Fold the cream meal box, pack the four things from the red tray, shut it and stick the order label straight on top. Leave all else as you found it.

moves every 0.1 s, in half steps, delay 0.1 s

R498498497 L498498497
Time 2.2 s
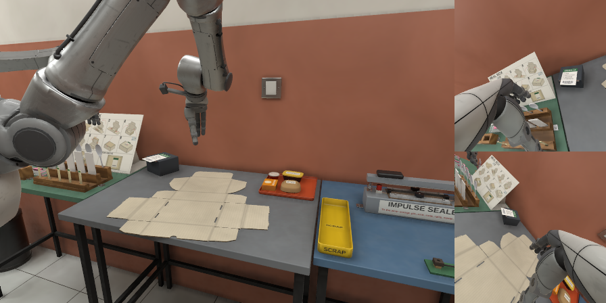C516 R474551471500600500495500600104t509490633i525612635m507613635r489613631e482454373 L368547515500600500505500400103t509510633i525388635m506387635r489387631e285493464

R498492497 L498494497
R499480498e502486506 L499482498e503486501
R499466498e503468508 L497464499e503470501
R498452497e502458506 L498452497e503458501
R497446495e499458503 L498448497e503456501
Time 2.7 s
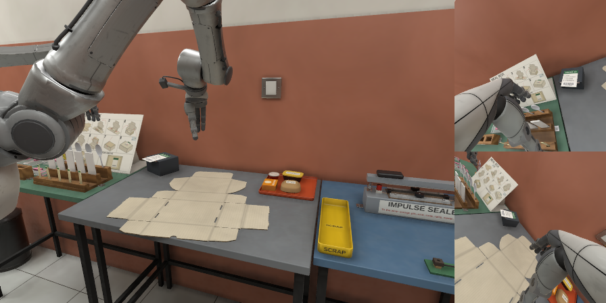C516 R474546471500600500495500600104t509490633i525612635m507613635r489613631e482451372 L368542515500600500505500400103t509510633i525388635m506387635r489387631e285490464

R498450497e499458503 L498450497e503458501
R499458498e502462506 L498456497e503462501
R499460498e503464505 L499460498e503464501
R499458498e503464505 L499460498e503464501
R498458497e503462505 L498460497e503464501
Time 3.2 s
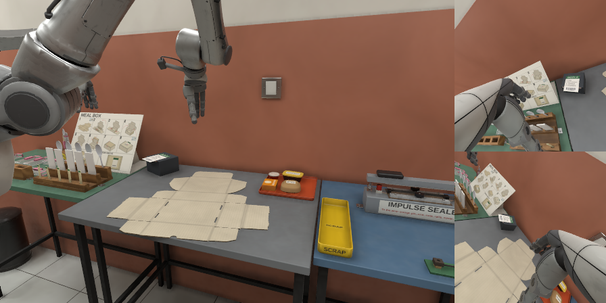C516 R474534471500600500495500600104t509490633i525612635m507613635r489613631e481439372 L368529515500600500505500400103t509510633i525388635m506387635r489387631e285478464

R498460497e503462508 L498462497e501466502
R498470497e506466513 L498470497e502470503
R498484497e508478512 L498484497e502482503
hold
hold
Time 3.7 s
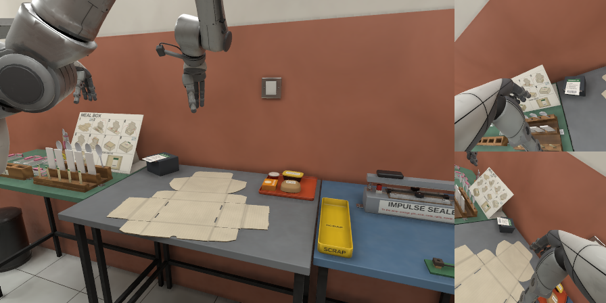C516 R474526471500600500495500600104t509490633i525612635m507613635r489613631e482429373 L368522515500600500505500400103t509510633i525388635m506387635r489387631e285469464

hold
hold
hold
B498496495
B492486485
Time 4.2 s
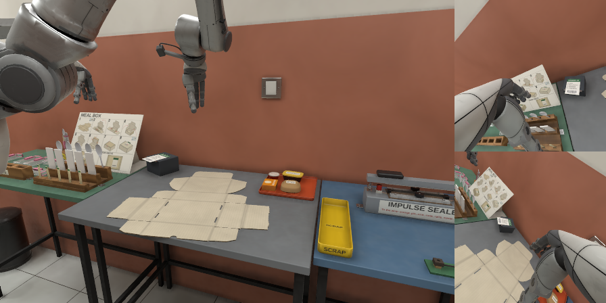C516 R474526471500600500495500600104t509490633i525612635m507613635r489613631e482429372 L368522515500600500505500400103t509510633i525388635m506387635r489387631e285469464

B486475473
R511500491 B480465462
B475456453
B470450446
B468447442
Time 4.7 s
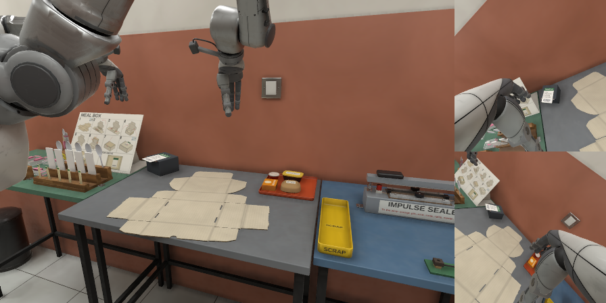C516 R506526444500600500508500600104t509490633i525612635m507613635r489613631e498430350 L408522502500600500492500400103t509510633i525388635m506387635r489387631e313468464

B468447441
B469449443
B471452446
B475458453
B480466462
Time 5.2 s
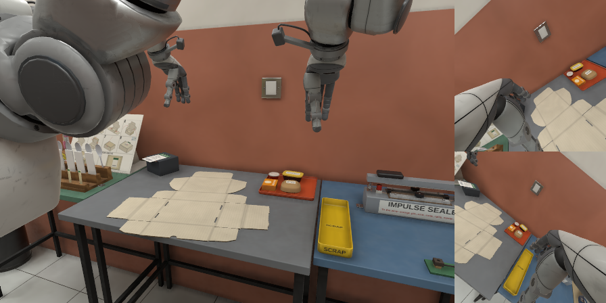C516 R551526393499600500529500596104t509490633i525612635m507613635r489613631e522429303 L467522471500600500471500404103t509510633i525388635m507387635r489387631e366469454

B486476473
B493487486
hold
hold
hold
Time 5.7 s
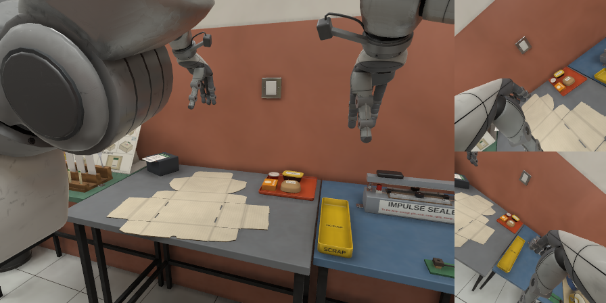C516 R561526376499600500536500593104t509490633i525612635m507613635r489613631e529429284 L483522459500600500464500407103t509510633i525388635m506387635r489387631e386469447

hold
hold
hold
hold
hold
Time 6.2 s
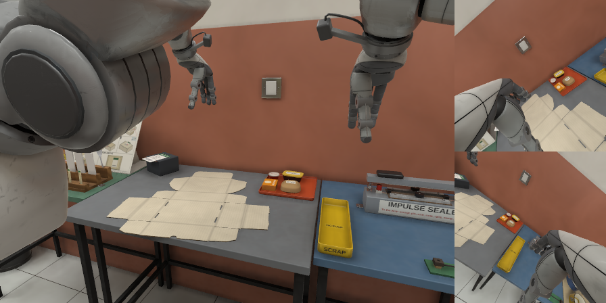C516 R562527376499600500536500593104t509490633i525612635m507613635r489613631e529430283 L483522459500600500464500407103t509510633i525388635m506387635r489387631e387469447

hold
hold
Lt500497501i500497499m500499500
Lt503477505i501486494m500491499r500497499
Lt510438501i503471483m499476495r498485495
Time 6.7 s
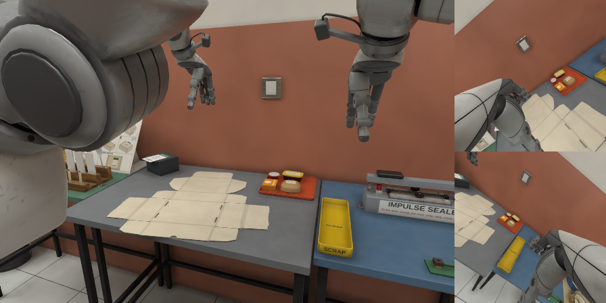C516 R561526376499600500536500593104t509490633i525612635m507613635r489613631e529429283 L483522459500600500464500407103t509508634i525386634m507387635r489387631e386469447

Lt517409482i503465475m499460485r495472488
Lt517416468i503470474m498464482r494466479
Lt512444466i502482482m499475482r495479485
Li501494493m499488489r497489491
Lm500494493r498493493
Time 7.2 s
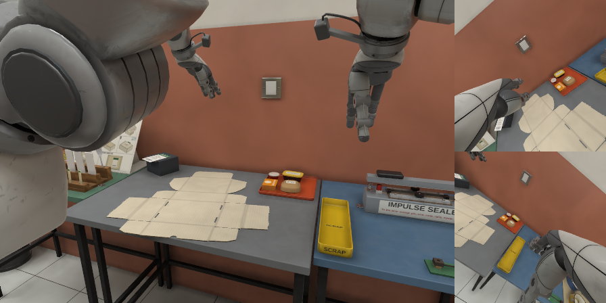C516 R561526376500600500536500593104t509490633i525612635m507613635r489613631e529429283 L483522459500600500464500407042t529401607i529346607m505339615r482350611e386469447

Li500498497m500497497
Rt500499500i500502499 Li500499499
Rt499492497i500511495m500506497r500503499
Rt498482491i500518489m500514491r500509495 Li500499498
Rt497475485i500525481m500523485r500517489 Li500497496
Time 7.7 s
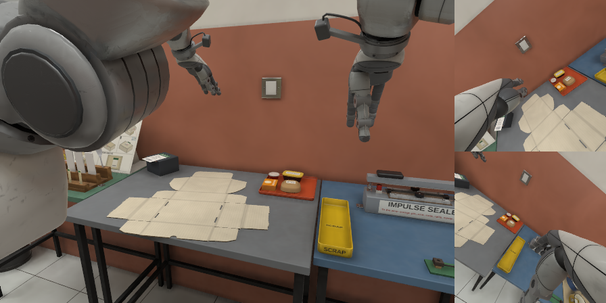C516 R561526376499600500536500593104t508486631i525619632m507616634r489615631e529429283 L483522459500600500464500407039t530396601i529348608m505334610r481344605e386469447

Rt498480486i500520482m500521483r500524481
Rm500512488r500518485
Rm500508492r500509491
Rr500505495
Rt500497496
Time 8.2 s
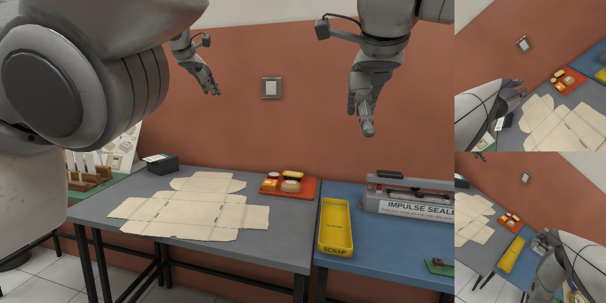C516 R561526376499600500536500593104t506462617i525642612m507641614r489640611e529429283 L483522459500600500464500407038t530396601i528348608m505334610r481344605e386469447

Rt500499498m500501499
Rr500501499 L496500498
L496504493495498496500
L494512484484498491500
L493522476475496483500e479524512
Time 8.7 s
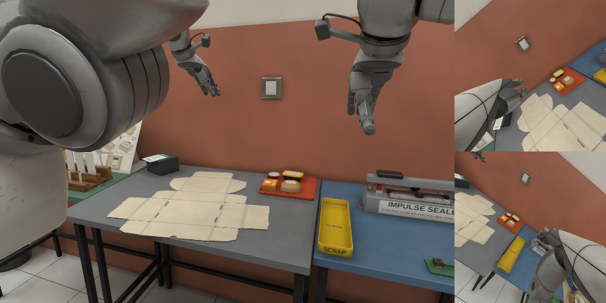C516 R561526376499600500536500593104t506461615i525642612m507643612r488643608e529429283 L483523458502600497465498406038t530396601i528348608m505334610r481344605e386469447

L491528465464492478500e468528514
L489528454452486472500e454542518
L488522446441482465500e441552520
L485514441431476462500e433560518
L480500441420466459500e419568515
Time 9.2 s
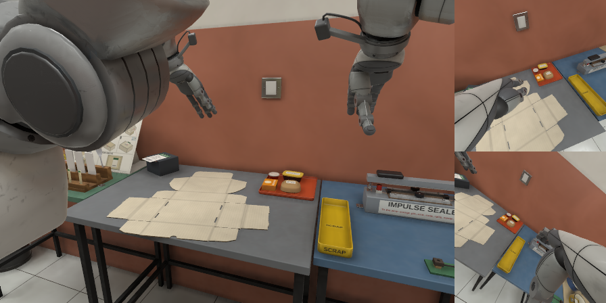C516 R561526376499600500536500593104t506462615i525642612m507643612r488643608e529429283 L482530445529586458471466410038t530396601i528347608m505334610r481344605e375478452

L475482447409458457500e408578510
Re504498507 L468462463399450457500e398580503
L461448488390442460500e392578493
L448440520381434462500e384582481
L436442555374428466500e376578469
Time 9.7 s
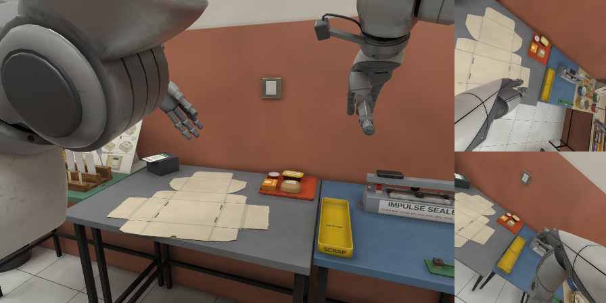C516 R561527376499600500536500593104t506462615i525642612m507643612r488643608e529429283 L477519435578511438480411459039t530396601i528347608m505334610r481344605e349497453

L417456589367422470500e376570458
L397482616362418474500e374568444
L375516633360414478500e374556433
L354560638360410480500e381540425
L333602625360408485500
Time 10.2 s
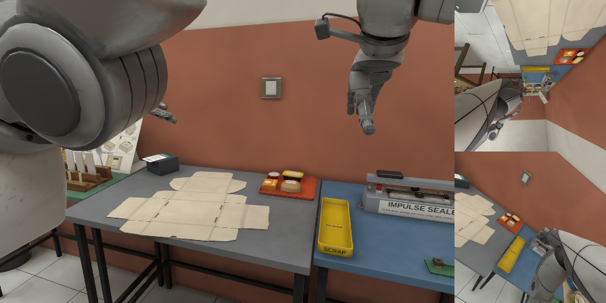C516 R561526376499600500536500593104t506462615i525642612m507643612r488643608e529429283 L451512468587466536452428550039t530396601i528347608m505334610r481344605e315512440

L320634601364406490500
L334638579375406489500
L360630560387406489500e458506458
L375628533394410492500e477512472
L385626504400414494500e484512479
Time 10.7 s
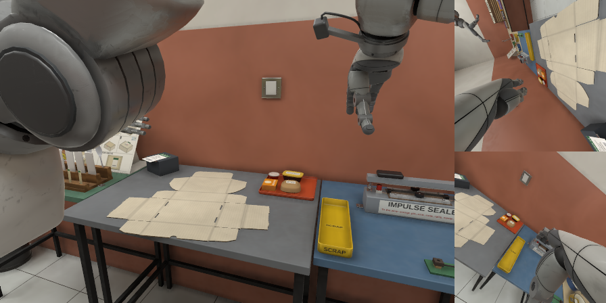C516 R561526376500600500536500593104t506462615i525642612m507643612r488643608e529429283 L406550494524545586404497529039t530396601i528347608m505334610r481344605e293514422

L421602493412422494500e506516501
L466572492425432495500e528522524
L494554484431442498500e542530534
L508542473437450499500e544530533
L512532463445458500500e539520529
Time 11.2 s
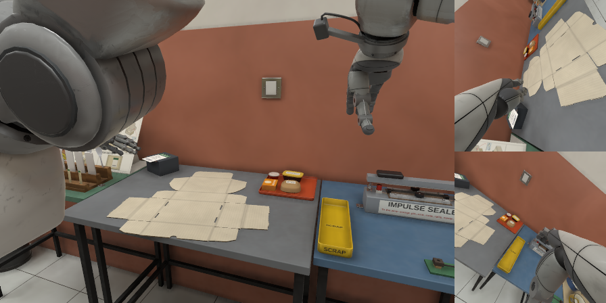C516 R561526377500600500536500593104t506462615i525642612m507643612r488643608e529429284 L390575489487594532407499464039t530396601i528347608m505334610r481344605e295519423

L512522461453468502500e533516524
L511516462462476504500e530514521
L508510466470482505500e525512517
L507506474476488504500e522508514
L504500485487492502500e513504508
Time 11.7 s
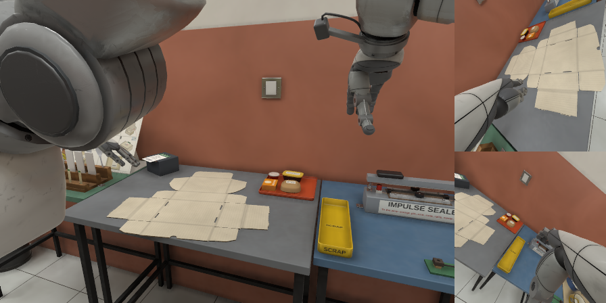C516 R561526376500600500536500593104t506462615i525642612m507643612r488643608e529429283 L393581478480598491419479446039t530396601i528347608m505334610r481344605e303524429

L502498492496496501500
hold
hold
hold
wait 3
L498496497
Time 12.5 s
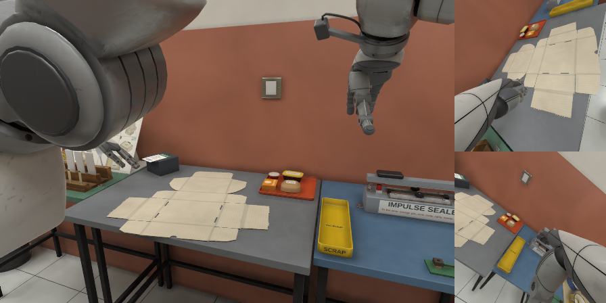C516 R561526376500600500536500593104t506462615i525642612m507643612r488643608e529429283 L394581476480597487420476445039t530396601i528347608m505334610r481344605e304524430

hold
hold
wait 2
R499500503503500501500
R499504510508500504500
R499508517510502508500
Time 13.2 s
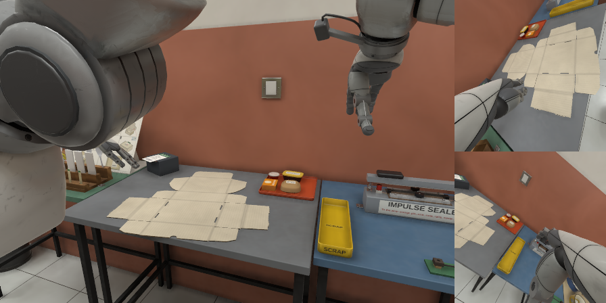C516 R561527377499600501536499593104t506462615i525642612m507643612r488643608e530430283 L394581476480597487420476445039t530396601i528347608m505334610r481344605e304524430

R499512524514502510500
R499516532518502512500
R498520540522504514500
R497524545523506516500
R498526552525508519500
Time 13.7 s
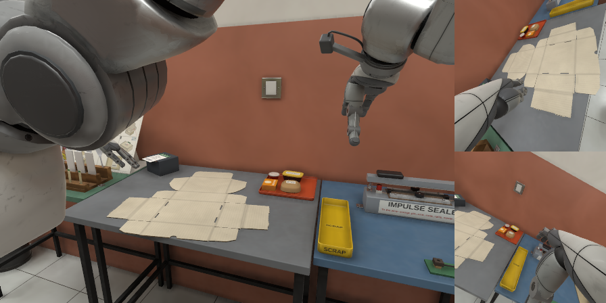C516 R561531387487598517539489591104t506462615i525642612m507643612r488643608e541441281 L394581476480597487420476445039t530396601i528347608m505334610r481344605e304524430

R496532555524508522500
R492538560524510522500
R488544565524512525500
R483550569520512527500
R477556573519512528500e549630530
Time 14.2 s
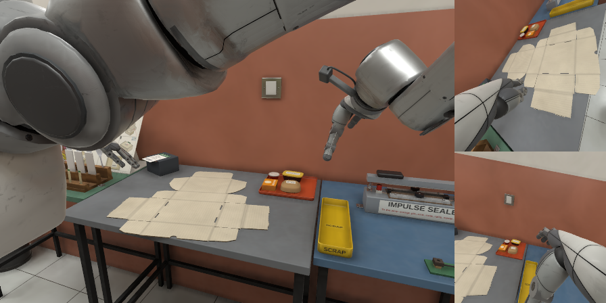C516 R558541405469586539551480584104t506462615i525642612m507643612r488643608e557466283 L394581476480597487420476445039t530396601i528347608m505334610r481344605e304524430

R471558579515512523500e541634547
R470564582511514517500e532634558
R475558593506512506500e523632574
R483558598499508491500e512630586
R487556595490504478500e501616595
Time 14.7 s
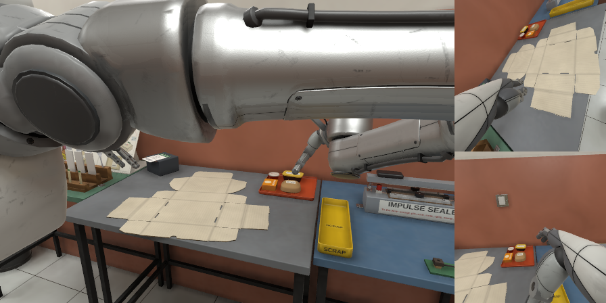C516 R552558430460577551562481576104t506462615i525642612m507643612r488643608e566501297 L394581476480597487420476445039t530396601i528347608m505334610r481344605e304524430

R484554585483498471500e491600602
R477550573475492466500e485580601
R469544562471486467500e481562601
R458538549467478469500e476550598
R449532539468472473500e473540593
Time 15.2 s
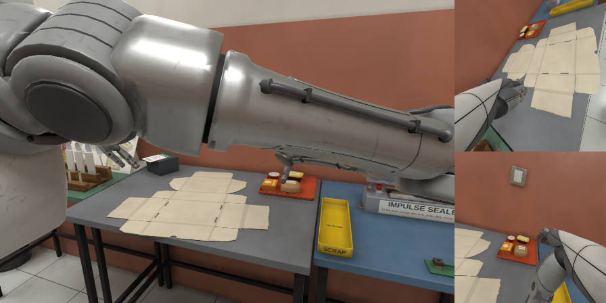C516 R547573450479593531550483585104t506462615i525642612m507643612r488643608e564525323 L394581476480597487420476445039t530396601i528347608m505334610r481344605e304524430

R443526530468470478500e471532586
R441522523470468479500e471526579
R441514515475466483500e471518572 L499498498
R445510510477468487500e473512561
R451506506482472491500e475510553
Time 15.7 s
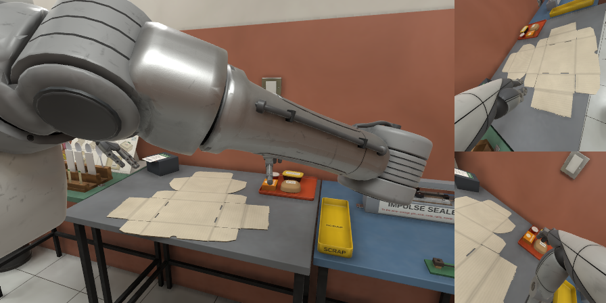C516 R532580456493600499520502598104t506462615i525642612m507643612r488643608e557533344 L394581476480597487420476445039t530396601i528347608m505334610r481344605e304524430

R462502504486478493500e478508543
R472500502489484495500e483504533
R483500499493490497500e490502521
R494498499497496499500
hold
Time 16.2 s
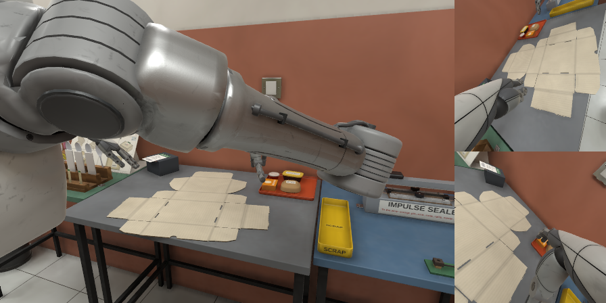C516 R524581457500599488504512599104t506462615i525642612m507643612r488643608e552535353 L394581476480597487420476445039t530396601i528347608m505334610r481344605e304524430

hold
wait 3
R499498496
hold
R499496496
hold
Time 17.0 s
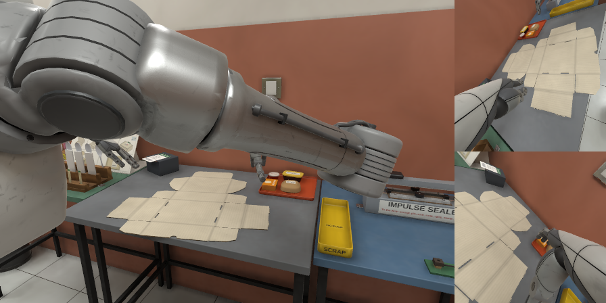C516 R524581456499599488504512599104t506462615i525642612m507643612r488643608e552534353 L394581476480597487420476445039t530396601i528347608m505334610r481344605e304524430

hold
R501540504t500501501i500499501m500499501r500499501 L499540503
R501580512500498500500t501505504i500495505m500495505r500496504 L501580509
R500594514t501507508i500492508m500492508r500492508 L502592513498500501500
R503584515t501511509i500490509m500490509r500490509 L502586513
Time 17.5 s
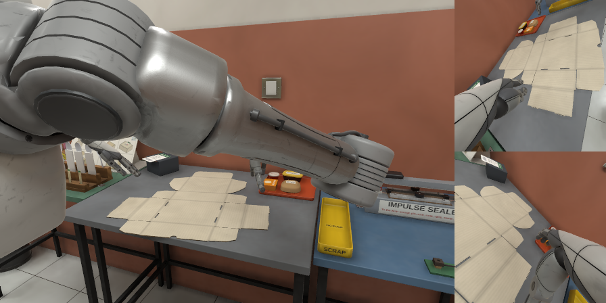C516 R524592458499599487503513599104t506464618i525639615m507640615r489640611e550539354 L394592478480597486420476445039t530396601i528347608m505334610r481344605e305529429

R502576513i500489509m500489509r500489509 L502576513
R501566512t501506503i500494505m500494504r500495504 L502566511
R502540506i500495504m500495504r500496504 L501538504
Rt500501501r500497503 L500512500
Rr500497502
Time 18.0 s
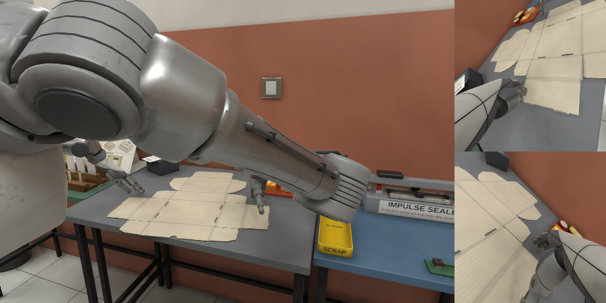C516 R525609462499599487503513599104t507475626i525627626m507628626r489629621e544547356 L394609481480597485420475445039t530396601i528347608m505334610r481344605e310539428

hold
R499498498t500501500
Rt499499499i500498500m500499500 L499498498
Rt499505502i500495502m500497501
R500498500t500500499i500501500m500499500
Rt500501500i500502499m500501500
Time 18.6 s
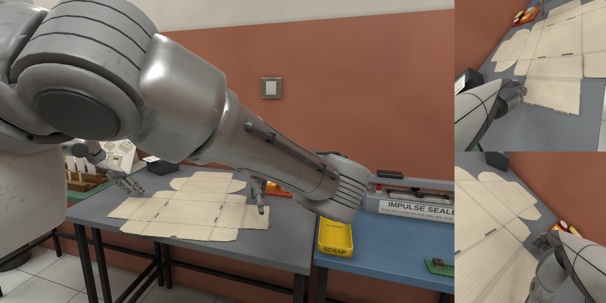C516 R524609462500599488503512599104t507476626i525624627m507625627r489627623e544547356 L394609481480597486420475445039t530396601i528347608m505334610r481344605e310539428

R499498498t500499499
hold
hold
R501512497 L501512497
R499526496 L501526497
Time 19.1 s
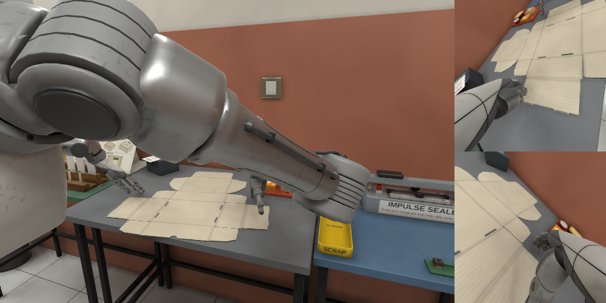C516 R524609462500599488503512599104t507477626i525626626m507626627r489627623e544547357 L394609481480597486420475445039t530396601i528347608m505334610r481344605e310539428

R499530496 L501530497
R501524497 L499524498
R499520496500500500500 L498516497
Li501498497m500503503
Li501498497
